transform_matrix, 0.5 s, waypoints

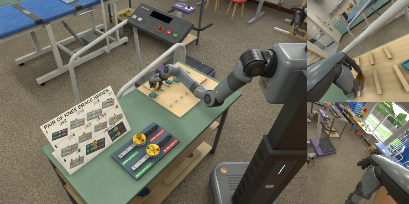R 472 -153 475, 0 -1 -100, 94 -34 0, 96, tips 17 -13 122, 29 106 123, 6 107 125, -18 107 121. L 447 650 44, 0 1 -100, -41 -91 -1, 12, tips 15 -25 123, 25 -63 125, 6 -44 65, -13 -41 57. Base. Camera -823 680 1142, 72 -1 -70, -1 -100 0
right matrix: 0.344 0.939 -0.005 0.472 0.939 -0.344 -0.008 -0.153 -0.009 -0.002 -1.000 0.475; gripper: 0.096; thumb: 0.017 -0.013 0.122; index: 0.029 0.106 0.123; middle: 0.006 0.107 0.125; ring: -0.018 0.107 0.121
left matrix: 0.913 -0.408 -0.003 0.447 -0.408 -0.913 0.008 0.650 -0.006 -0.007 -1.000 0.044; gripper: 0.012; thumb: 0.015 -0.025 0.123; index: 0.025 -0.063 0.125; middle: 0.006 -0.044 0.065; ring: -0.013 -0.041 0.057
base: 0.000 0.000 0.000

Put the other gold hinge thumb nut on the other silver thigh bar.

right matrix: 0.344 0.939 -0.004 0.472 0.939 -0.344 -0.008 -0.153 -0.009 -0.001 -1.000 0.476
left matrix: 0.986 -0.168 0.000 0.366 -0.168 -0.986 0.012 0.653 -0.002 -0.012 -1.000 0.112; gripper: 0.000; thumb: 0.020 -0.044 0.118; index: 0.024 -0.045 0.119; middle: 0.006 -0.045 0.064
